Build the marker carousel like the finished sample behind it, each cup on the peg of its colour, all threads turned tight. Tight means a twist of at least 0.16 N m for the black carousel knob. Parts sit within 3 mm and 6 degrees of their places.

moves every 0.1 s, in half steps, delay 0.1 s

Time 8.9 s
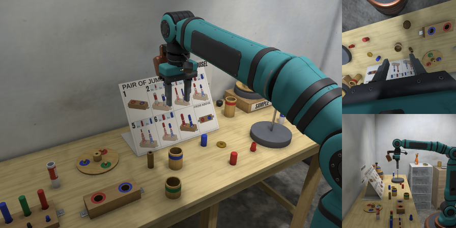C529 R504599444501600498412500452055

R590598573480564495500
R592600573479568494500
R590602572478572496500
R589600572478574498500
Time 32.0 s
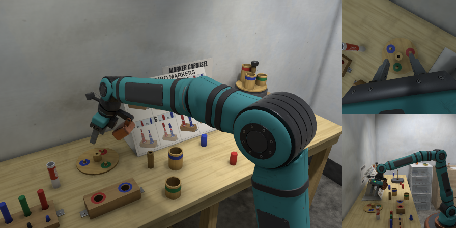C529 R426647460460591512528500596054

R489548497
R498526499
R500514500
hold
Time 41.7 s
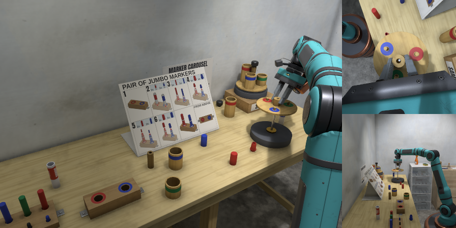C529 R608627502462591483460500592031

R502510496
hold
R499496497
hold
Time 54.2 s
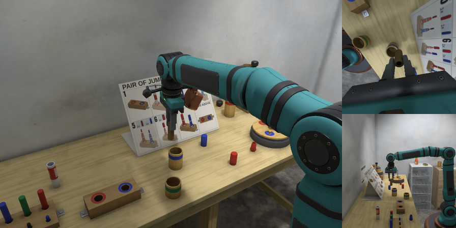C529 R500630460499600500462500593023

R638448552
R640448554501506498500
R640450553501506498500
R641450553501506498500
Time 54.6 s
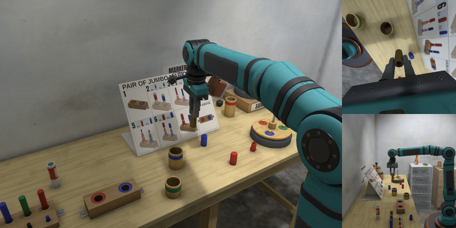C529 R521622468499600500465500594023

R640450553501506498500
R638448553
R639448552501506498500
R638450553
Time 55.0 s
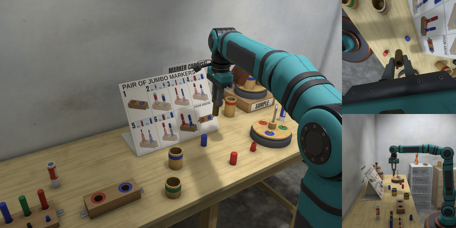C529 R543615477499600500468500595023

R640450553501506498500
R640450554501506498500
R641452553
R641456553501506498500
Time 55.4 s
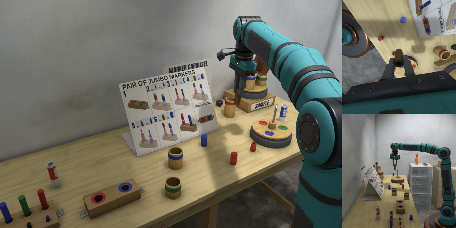C529 R564607485499600500471500596023

R641464552
R643476554501506498500
R641496552
R634520549500504500500
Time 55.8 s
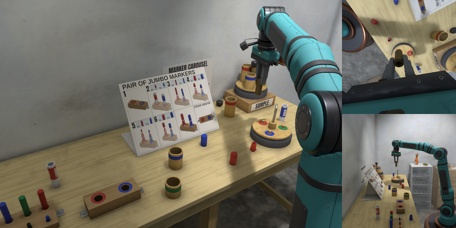C529 R586601494500600500473500596023

R613548543500504500500
R583572530
R553578518
R527562507500502498500
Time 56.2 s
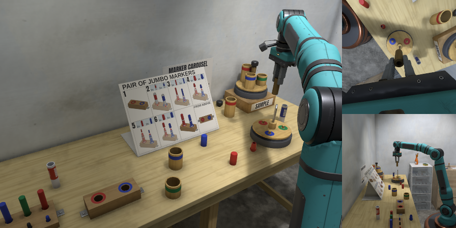C529 R605607502499600500476500597023

R510540500
R502522499
hold
R500504498
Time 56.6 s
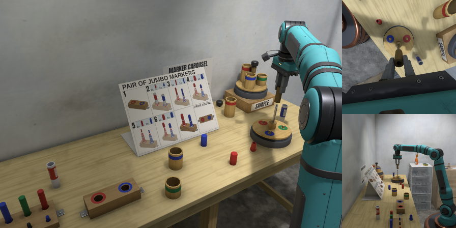C529 R609615503500600500476500597023

hold
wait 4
R497496497
hold
hold
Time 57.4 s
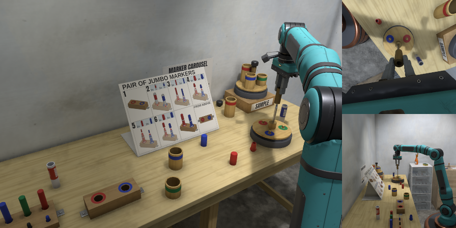C529 R609616503500600500476500597023

R497498495
R498502493
R498506491
R499510494
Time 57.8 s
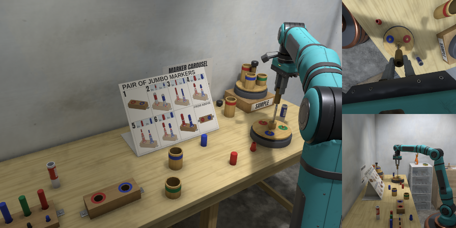C529 R608616503500600500476500597023

R499510496
R501510496
R499510496
R499510496
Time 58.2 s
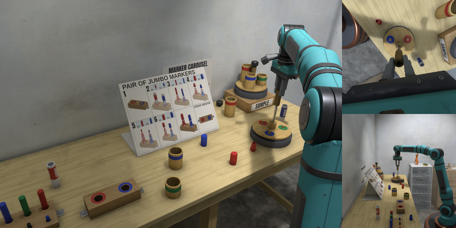C529 R608618502500600500476500597023

R499510498
R500510498
R500510498
R500512498
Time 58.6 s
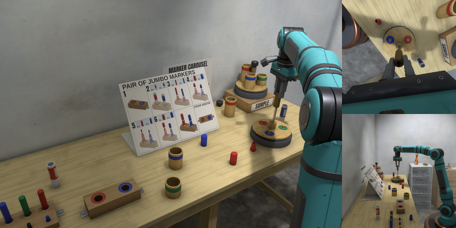C529 R608620502500600500476500597023

hold
R499504498
R499496498
hold
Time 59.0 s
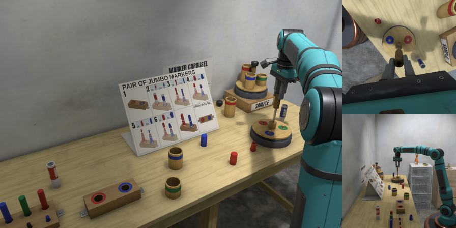C529 R608622502500600500476500597023

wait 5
R501498496
R503500497
R505500497
R502500499
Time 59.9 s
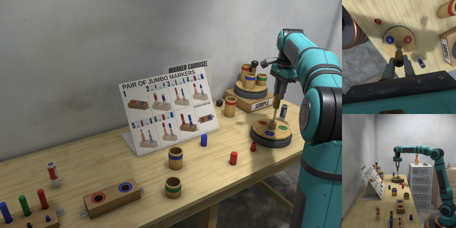C529 R608622502500600500476500597023

R500500500
hold
R496496499
R495498497
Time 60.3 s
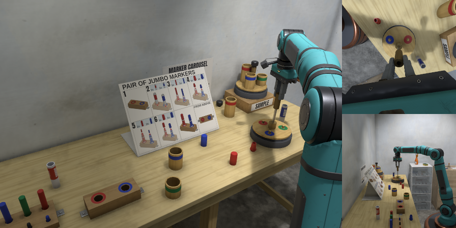C529 R609622502500600500476500597023

hold
R495500495
R498500493
R499502494
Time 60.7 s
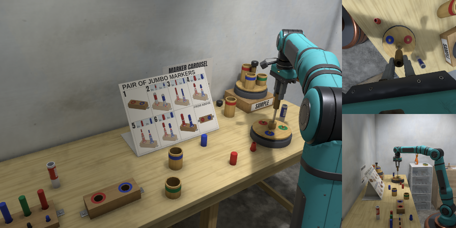C529 R608622502500600500476500597023

R501500494
R503498495
R503496497
R504496499
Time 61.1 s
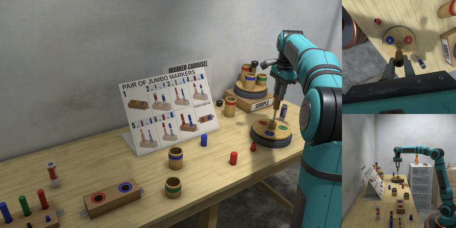C529 R608623502500600500476500597023

R502498499
R500500500
hold
hold
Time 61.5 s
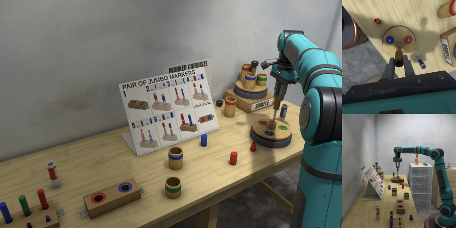C529 R609623502499600500476500597023

hold
R499498498
R499506498
R499516498
R499538496
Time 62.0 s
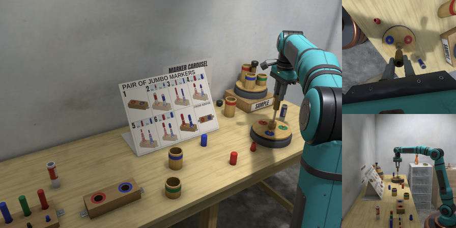C529 R609624502500600500476500597023

R499556496
R499568496
R499566498
R499552498
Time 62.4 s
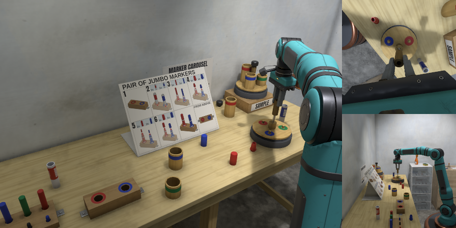C529 R609631502500600500476500597023

R499534498
R499520498
hold
R499504498
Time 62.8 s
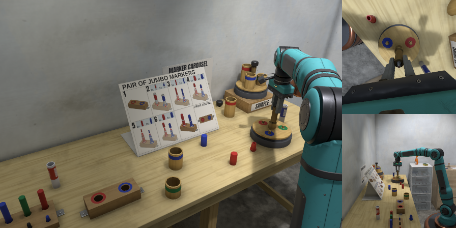C529 R609638502500600500476500597022

hold
hold
hold
R499498498500500500540
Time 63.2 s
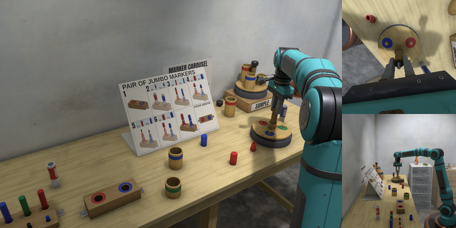C529 R609639502500600500476500597022

R499498498500500500540
R499498498500500500539
R499496496
hold
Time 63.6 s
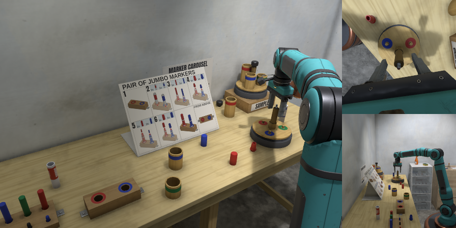C529 R608639502500600500476500597066

hold
R499494498
R499486498
R493474494
R475466486
